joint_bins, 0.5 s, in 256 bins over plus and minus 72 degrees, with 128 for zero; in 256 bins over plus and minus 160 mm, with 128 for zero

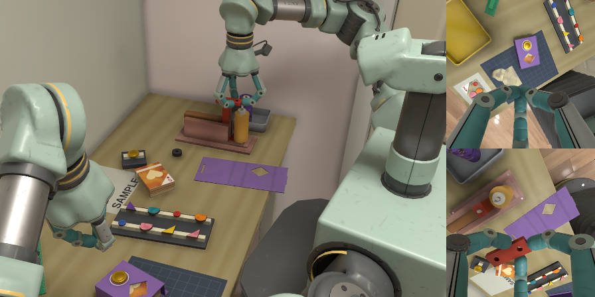R joints 121 53 -104 101 -110 120 53, 463 -312 159, -1 1 -100, -67 74 1, 24, tips 0 -22 133, 16 9 132, -17 10 132. L joints 111 59 -69 114 -107 132 -58, 382 256 235, 7 -25 -97, 26 -93 26, 0, tips 0 7 146, 6 -5 147, -7 -4 147. Torso joints 256. Base. Camera -25 615 744, 41 -72 -56, -86 -50 2

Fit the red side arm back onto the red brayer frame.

130 131 122 116 124 130 111 16 128 128 128 128 128 128 128 128 128 128 128 128 128 128 128 128 0 128 128 128 128 128 128 128 128 128 128 128 128 128
